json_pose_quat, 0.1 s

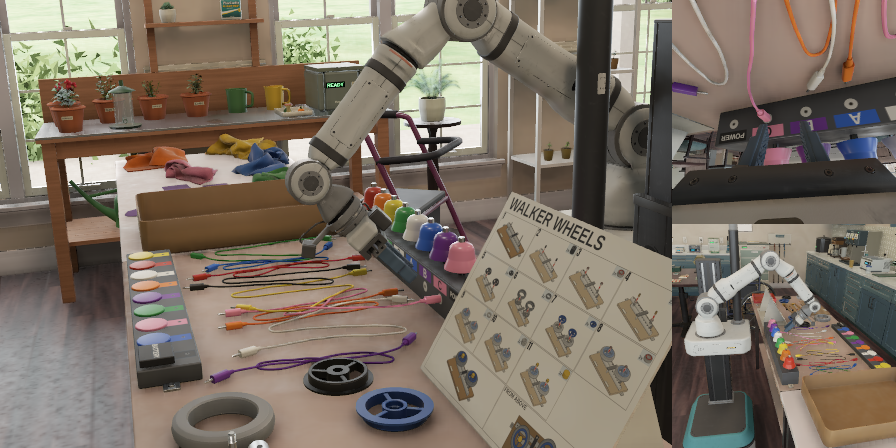R -12 444 875, -13 -69 -71, 98 -18 0, 40. Base. Camera -1252 827 1302, 95 -20 -26, -22 -97 -4
{"arm": {"position": [-0.012, 0.444, 0.875], "rotation": [0.242, 0.710, 0.593, -0.291], "gripper": 0.040}, "base": [0.000, 0.000, 0.000]}

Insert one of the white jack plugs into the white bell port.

{"arm": {"position": [0.021, 0.454, 0.873], "rotation": [0.217, 0.755, 0.535, -0.312], "gripper": 0.041}}
